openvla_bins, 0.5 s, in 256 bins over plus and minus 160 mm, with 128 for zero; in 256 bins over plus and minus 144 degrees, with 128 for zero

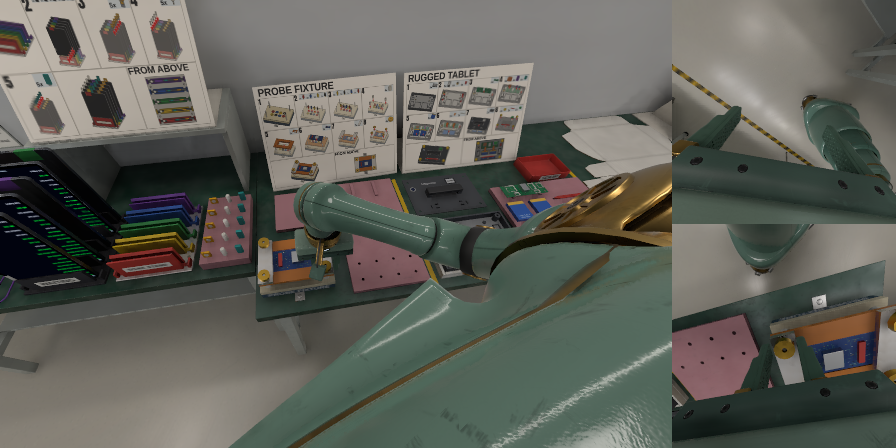R -23 93 615, 0 59 81, -99 11 -8, 34. L -535 376 250, 0 60 80, 79 -50 37, 110. Base. Head -38 53. Camera 624, 0 -60 -80

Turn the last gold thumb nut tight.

128 128 128 128 97 86 78 128 128 128 128 128 128 255 128 128 128 128 128
